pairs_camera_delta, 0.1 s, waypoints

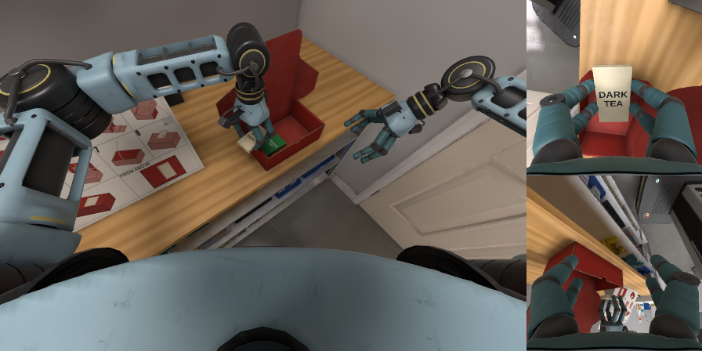R 266 -99 499, -57 38 73, 0 89 -46, 96, tips 19 -56 131, 19 56 131, -19 56 131, -19 -56 131. L -29 -111 501, -1 46 89, -72 -62 32, 42, tips 19 27 130, 19 -31 131, -19 -30 131, -19 29 131. Base. Head 0 63. Camera 1357, 0 -46 -89

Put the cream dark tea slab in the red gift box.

R: position x=+0 y=+0 z=+0 grip=-1 thumb thumb_x=+0 thumb_y=+0 thumb_z=+0 index index_x=+0 index_y=+0 index_z=+0 middle middle_x=+0 middle_y=+1 middle_z=-1 ring ring_x=+0 ring_y=+0 ring_z=+0 | L: position x=+53 y=-31 z=+36 rotation rx=+0.4 ry=+4.3 rz=+7.4 grip=-14 thumb thumb_x=+0 thumb_y=-8 thumb_z=-2 index index_x=+0 index_y=+16 index_z=-4 middle middle_x=+0 middle_y=+16 middle_z=-4 ring ring_x=+0 ring_y=-14 ring_z=-3 | base forward=+0 left=+0 turn_left=+0.0 | head pan=+0.1 tilt=-0.1
